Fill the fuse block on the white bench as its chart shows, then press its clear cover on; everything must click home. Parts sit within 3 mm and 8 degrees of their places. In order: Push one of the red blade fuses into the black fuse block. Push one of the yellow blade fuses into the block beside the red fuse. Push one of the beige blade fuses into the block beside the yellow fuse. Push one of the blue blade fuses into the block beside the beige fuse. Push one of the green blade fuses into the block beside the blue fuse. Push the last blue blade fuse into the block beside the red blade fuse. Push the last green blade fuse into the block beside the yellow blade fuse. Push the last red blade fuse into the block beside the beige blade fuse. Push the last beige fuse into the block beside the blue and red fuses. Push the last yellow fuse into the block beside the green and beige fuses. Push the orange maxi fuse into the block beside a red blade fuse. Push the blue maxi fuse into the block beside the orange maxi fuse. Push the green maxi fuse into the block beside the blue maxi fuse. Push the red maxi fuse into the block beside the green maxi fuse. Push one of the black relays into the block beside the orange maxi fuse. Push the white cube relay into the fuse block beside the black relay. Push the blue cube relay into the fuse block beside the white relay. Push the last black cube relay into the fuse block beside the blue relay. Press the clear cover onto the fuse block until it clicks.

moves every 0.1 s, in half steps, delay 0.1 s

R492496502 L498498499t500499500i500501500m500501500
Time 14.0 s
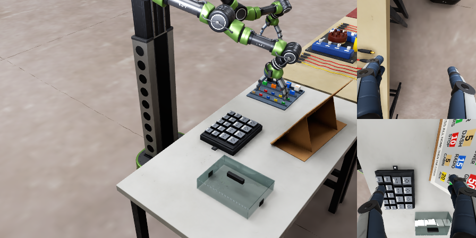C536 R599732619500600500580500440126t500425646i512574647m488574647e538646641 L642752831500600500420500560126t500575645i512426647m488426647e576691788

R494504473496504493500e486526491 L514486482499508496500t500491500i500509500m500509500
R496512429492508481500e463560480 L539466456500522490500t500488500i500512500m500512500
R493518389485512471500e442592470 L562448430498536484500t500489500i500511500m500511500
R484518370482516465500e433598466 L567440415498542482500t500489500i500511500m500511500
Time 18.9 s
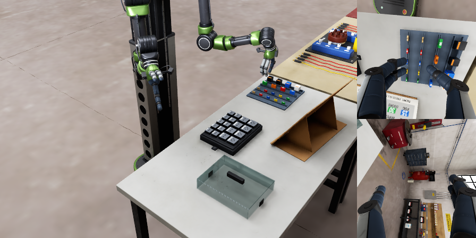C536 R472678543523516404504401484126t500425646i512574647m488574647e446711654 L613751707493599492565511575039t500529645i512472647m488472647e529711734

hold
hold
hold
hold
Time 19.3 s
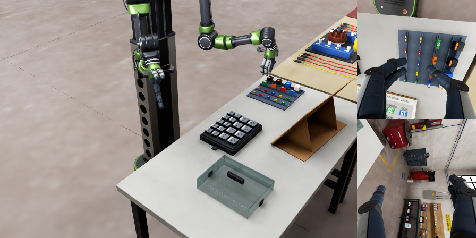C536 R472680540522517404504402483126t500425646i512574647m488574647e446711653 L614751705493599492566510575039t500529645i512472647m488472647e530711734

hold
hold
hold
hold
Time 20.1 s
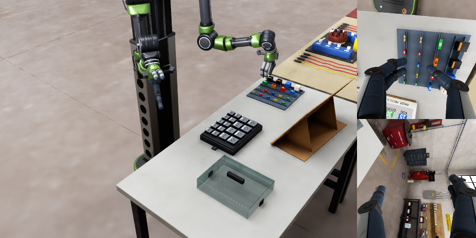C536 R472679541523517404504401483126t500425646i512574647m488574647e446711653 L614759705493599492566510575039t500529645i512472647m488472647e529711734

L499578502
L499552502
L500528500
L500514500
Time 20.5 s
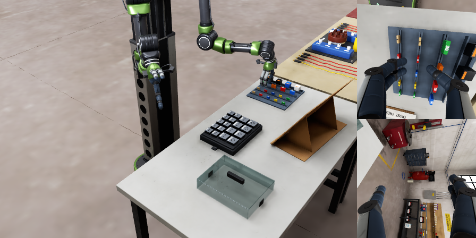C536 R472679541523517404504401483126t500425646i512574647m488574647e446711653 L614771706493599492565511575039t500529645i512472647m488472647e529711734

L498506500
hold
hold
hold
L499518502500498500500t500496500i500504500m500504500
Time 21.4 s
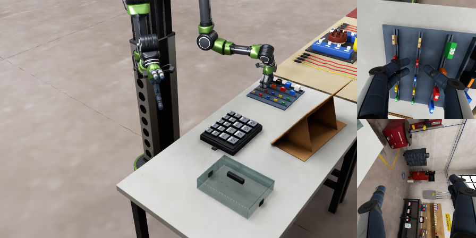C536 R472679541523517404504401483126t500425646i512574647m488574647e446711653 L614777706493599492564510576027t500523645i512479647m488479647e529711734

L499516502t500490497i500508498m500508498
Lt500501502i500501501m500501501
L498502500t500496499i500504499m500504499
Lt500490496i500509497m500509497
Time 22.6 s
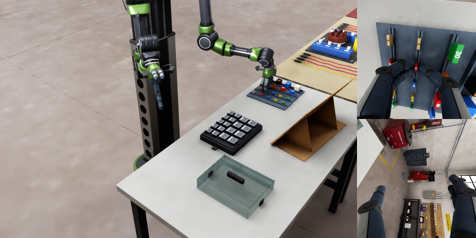C536 R472679541523517404504401483126t500425646i512574647m488574647e446711653 L614780706493599492564510576005t500512646i512489647m488489647e530711734

Lt500495500i500505500m500505500
Lt500497499i500502499m500502499
Lt500493496i500506497m500506497
Lt500488493i500509495m500509495
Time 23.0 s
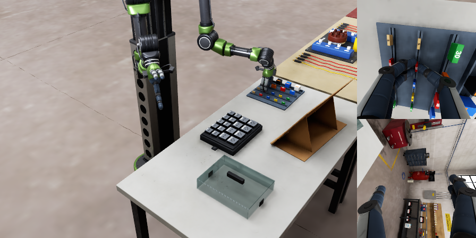C536 R472679541523517404504401483126t500425646i512574647m488574647e446711653 L614780706493599492564510576001t500510646i512491647m488491647e530711734

Li500510495m500510495
L500494502t500488494i500510495m500510495
L500468502500506500500i500510496
L498436500500514500500m500510496
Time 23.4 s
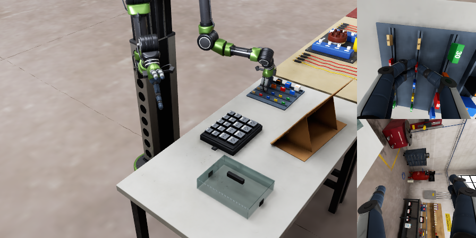C536 R472679541523517404504401483126t500425646i512574647m488574647e446711653 L614780706493599492564510576000t500509645i512492646m488492646e530711734

L494412493500528500500
L486408483500538500500
L471420464500544500500
L459436446500546500500
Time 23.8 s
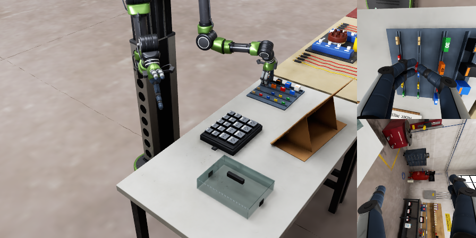C536 R472679541522517404504401483126t500425646i512574647m488574647e446711653 L614768705492599493574510567000t500509645i512492646m488492646e527711735

L449456430500548500500
L443474423500548500500
L440488419499546502500
L440494417499546502500
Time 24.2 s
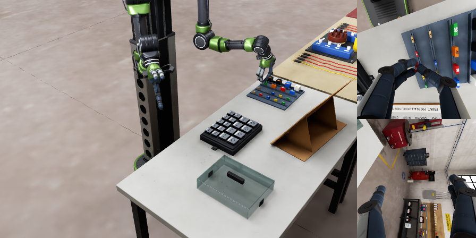C536 R472679541522517404504401483126t500425646i512574647m488574647e446711653 L605759692491600497591510540000t500509645i512492646m488492646e524711737

L440498417498546500500
L439498415498548500500
L440498417498546500500
L440498417498546500500
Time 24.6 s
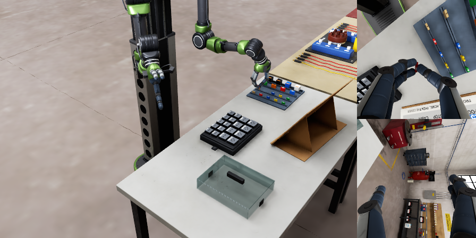C536 R472679541522517404504401483126t500425646i512574647m488574647e446711653 L595758677490599499599510514000t500509645i512492646m488492646e524711738

L440500417498546500500
L440500417499546502500
L440500417499546502500
L440498417498546500500
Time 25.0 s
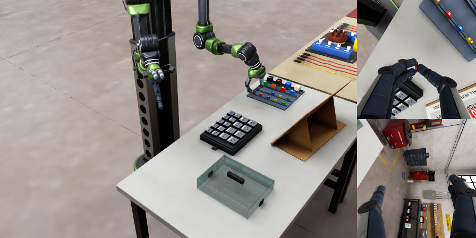C536 R472679541522517404504401483126t500425646i512574647m488574647e446711653 L586758664490599502599510490000t500509645i512492646m488492646e525711736

L440498417498548500500
L440498417498548500500
L440500417500546500500
L440500417498546500500
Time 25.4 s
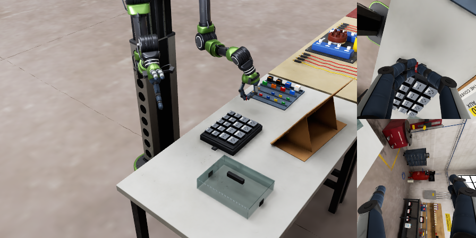C536 R472679541522517404504401483126t500425646i512574647m488574647e446711653 L574758648491599505591510459000t500509645i512492646m488492646e528711730

L442498419498544500500
L446500426499542502500
L462508451499528502500
L481516478
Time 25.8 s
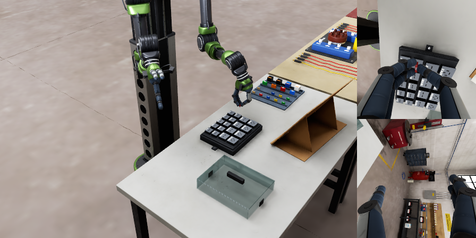C536 R472679541522517404504401483126t500425646i512574647m488574647e446711653 L565758634492599507577511437000t500509645i512492646m488492646e529710723

R499498504 L495516497498504500500t500489495i500511495
L500512502
hold
L500502502
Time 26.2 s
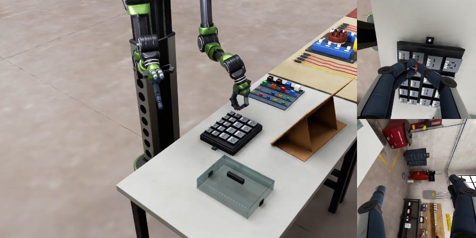C536 R472679541523517404504401483126t500425646i512574647m488574647e446711653 L563761632492599507575511434000t500509645i512492646m488492646e529710723

hold
hold
L499512506500502500500
L500524508502506500500
L500534508
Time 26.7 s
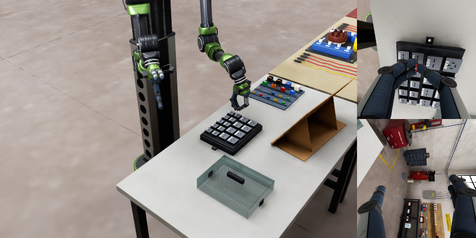C536 R472679541523517404504401483126t500425646i512574647m488574647e446711653 L563762633492599507574511434000t500509645i512492646m488492646e529710723

L501536504
L501528504
L500518502
L500510502
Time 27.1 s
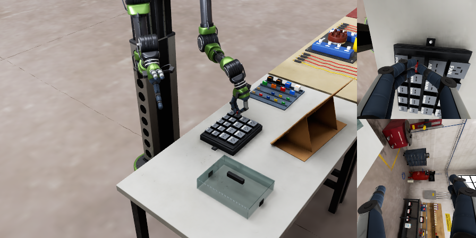C536 R472679541523517404504401483126t500425646i512574647m488574647e446711653 L563768633492599508573511432000t500509645i512492646m488492646e529710723

L499510502
L499512504
L499516504
L499516504
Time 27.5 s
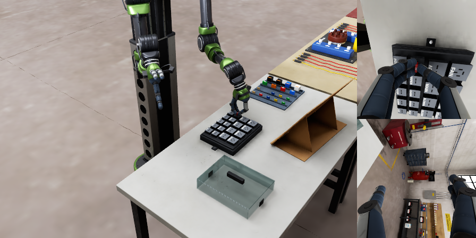C536 R472679541523517404504401483126t500425646i512574647m488574647e446711653 L563769633493599508573511432000t500508644i512492646m488492646e529710723

L499516506
L499514506
L499514506t500490496m500511495
hold
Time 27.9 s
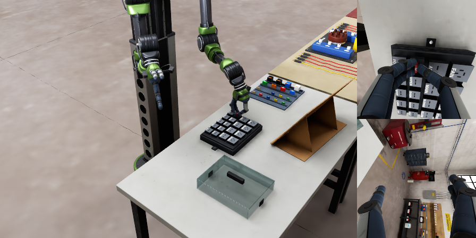C536 R472679541523517404504401483126t500425646i512574647m488574647e446711653 L564770633493599507573511432000t500508644i512492646m488492646e529710723

hold
hold
L499508504t500495498i500506498m500506498
L499504504500500500500t500499500i500501500m500501500
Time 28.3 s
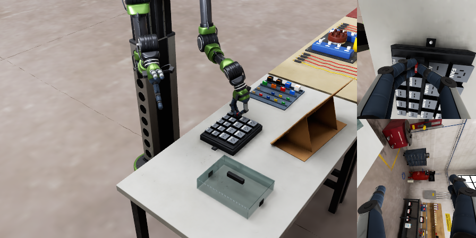C536 R472679541523517404504401483126t500425646i512574647m488574647e446711653 L564771633493599508573511432000t500508644i512492646m488492646e529710723

L499500502t500502500i500499500m500499500
L499498502t500503500i500498500m500498500
Lt500503500i500497500m500497500
L499496502
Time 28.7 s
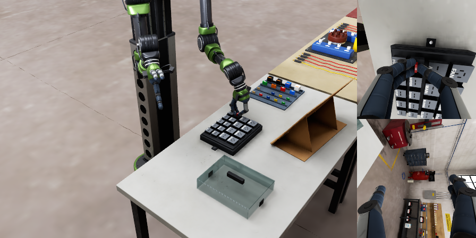C536 R472679541523517404504401483126t500425646i512574647m488574647e446711653 L564771633493599508573511432003t500510644i512490647m488490646e529711723

L499494502t500502500
L500494502
L500494502t500502501i500499500m500499500
Lt500502501i500499500m500499500
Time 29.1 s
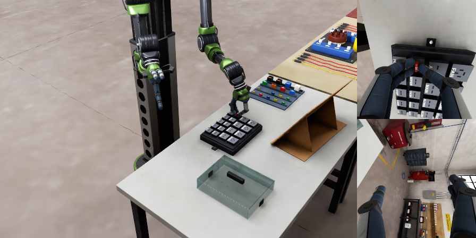C536 R472679541523517404504401483126t500425646i512574647m488574647e446711653 L563770633493599508573511432008t500513644i512488647m488488647e529710723

Li500499500m500499500
Li500499500m500499500
Lt500501500
hold
L499492502500498500500
L499486502500494500500
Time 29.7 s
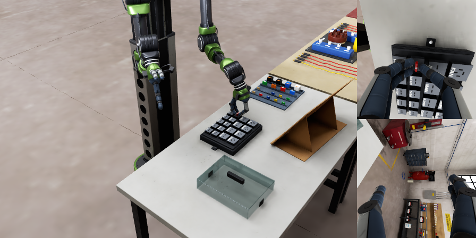C536 R472679541523517404504401483126t500425646i512574647m488574647e446711653 L564769633493599508573511433011t500515645i512486647m488486647e529710723

L499484502
L499488502
hold
hold
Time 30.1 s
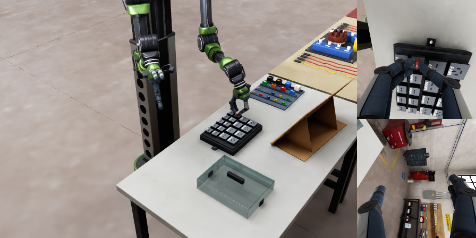C536 R472679541523517404504401483126t500425646i512574647m488574647e446711653 L563767633492599507575511434011t500515645i512486647m488486647e529710723

hold
Lt500493499i500507498m500507498
Lt500492499i500508497m500508497
Lt500492499i500508497m500508497
Lt500495499i500506498m500506498
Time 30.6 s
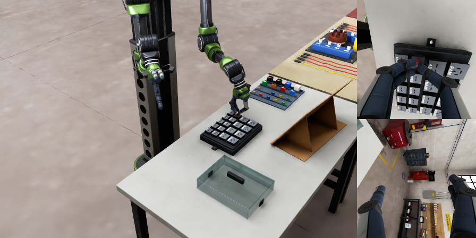C536 R472679541523517404504401483126t500425646i512574647m488574647e446711653 L563767633492599507575511434000t500508644i512493644m488493644e529710723

Lt500497499i500504499m500504499
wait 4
L500500502
L500504502
L500506502
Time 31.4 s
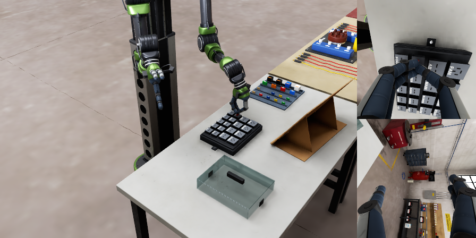C536 R472679541523517404504401483126t500425646i512574647m488574647e446711653 L563767633492599507575511434000t500506644i512496644m488496644e529710723

L499510504
L499514504
L497518507i500502499m500503499
L497518505t500497499i500503499m500504499
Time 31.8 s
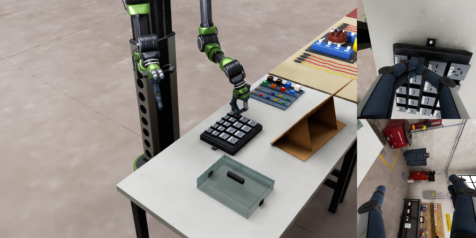C536 R472679541523517404504401483126t500425646i512574647m488574647e446711653 L563768633492599507575510434000t500506644i512496643m488496643e529710723

L499516504500500500500t500496499i500504499
Lt500494498m500504499
Lt500493498i500502499
Lt500492498i500502499m500503499
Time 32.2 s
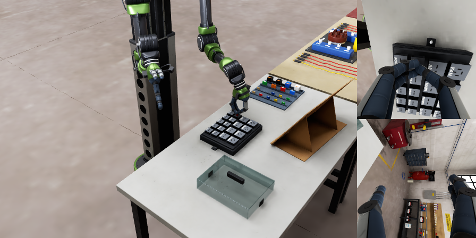C536 R472679541523517404504401483126t500425646i512574647m488574647e446711653 L563769633493600507575510434000t500506644i512497643m488497643e529710723

L497514507t500494498m500502499
L497510507t500499499i500501500m500501500
L497506505500500500500t500502500i500501500m500499500
L499500504t500504500i500499500m500498500
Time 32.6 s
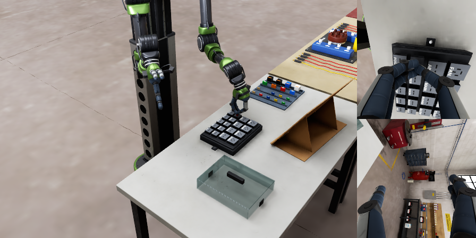C536 R472679541523517404504401483126t500425646i512574647m488574647e446711653 L563769633493600507575510434000t500505644i512496643m488496643e529711723

L501492504t500504500i500497500m500496500
L508468508500494500500t500505500i500495501m500495501
L519444518500484500500t500509501i500491502m500491502
L547444543500468500500t500509502i500490503m500491503
